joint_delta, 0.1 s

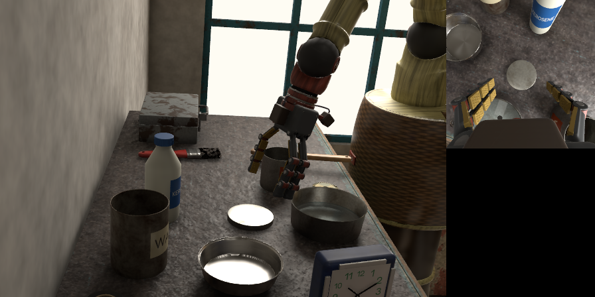R joints -46 24 32 84 -18 25 40, 531 471 87, 30 12 -95, 38 -93 0, 118. Torso joints 250. Camera 700 1503 561, -6 -93 -36, -100 4 7

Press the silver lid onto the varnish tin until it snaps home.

R507534506476492483502500
